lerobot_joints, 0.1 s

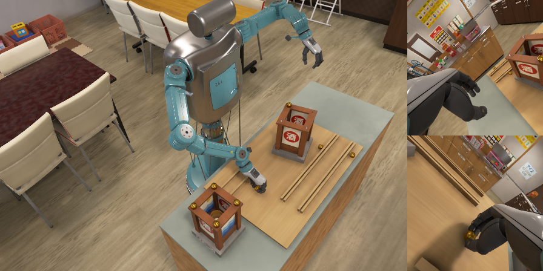R joints 73 43 -109 90 26 -44 85, 522 -239 830, 0 0 -100, 100 0 0, 17, tips 14 27 124, 24 60 125, 7 58 125. L joints 109 90 -89 131 76 -73 44, 401 361 1154, 0 -1 -100, -100 0 0, 35, tips 15 -22 124, 24 -72 125, 6 -71 125. Torso joints 380. Base. Camera 986 -939 2101, -52 45 -73, 73 68 -10
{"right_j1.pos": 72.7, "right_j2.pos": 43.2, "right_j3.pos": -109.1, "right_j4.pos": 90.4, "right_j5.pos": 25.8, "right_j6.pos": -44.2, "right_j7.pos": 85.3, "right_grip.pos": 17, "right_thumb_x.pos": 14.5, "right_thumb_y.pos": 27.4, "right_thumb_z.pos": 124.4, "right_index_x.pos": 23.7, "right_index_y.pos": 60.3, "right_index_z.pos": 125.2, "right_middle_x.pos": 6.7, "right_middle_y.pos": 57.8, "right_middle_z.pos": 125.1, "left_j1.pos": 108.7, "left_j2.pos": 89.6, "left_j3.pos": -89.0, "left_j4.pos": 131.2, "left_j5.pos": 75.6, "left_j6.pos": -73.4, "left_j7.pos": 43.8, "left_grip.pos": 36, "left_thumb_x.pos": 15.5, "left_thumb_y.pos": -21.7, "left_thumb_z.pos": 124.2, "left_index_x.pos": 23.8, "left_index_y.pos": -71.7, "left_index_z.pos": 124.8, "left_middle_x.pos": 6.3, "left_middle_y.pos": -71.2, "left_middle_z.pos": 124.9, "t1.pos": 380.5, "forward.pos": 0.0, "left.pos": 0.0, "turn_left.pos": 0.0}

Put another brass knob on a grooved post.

{"right_j1.pos": 75.9, "right_j2.pos": 44.8, "right_j3.pos": -109.8, "right_j4.pos": 93.9, "right_j5.pos": 27.9, "right_j6.pos": -45.9, "right_j7.pos": 84.5, "right_grip.pos": 2, "right_thumb_x.pos": 16.7, "right_thumb_y.pos": 48.3, "right_thumb_z.pos": 118.0, "right_index_x.pos": 21.8, "right_index_y.pos": 49.6, "right_index_z.pos": 121.5, "right_middle_x.pos": 6.0, "right_middle_y.pos": 48.8, "right_middle_z.pos": 121.0, "left_j1.pos": 108.7, "left_j2.pos": 89.7, "left_j3.pos": -89.1, "left_j4.pos": 131.3, "left_j5.pos": 75.5, "left_j6.pos": -73.3, "left_j7.pos": 43.8, "left_grip.pos": 36, "left_thumb_x.pos": 15.5, "left_thumb_y.pos": -21.1, "left_thumb_z.pos": 124.1, "left_index_x.pos": 23.8, "left_index_y.pos": -71.6, "left_index_z.pos": 124.8, "left_middle_x.pos": 6.3, "left_middle_y.pos": -71.6, "left_middle_z.pos": 125.0, "t1.pos": 380.9, "forward.pos": 0.0, "left.pos": -0.1, "turn_left.pos": 0.0}
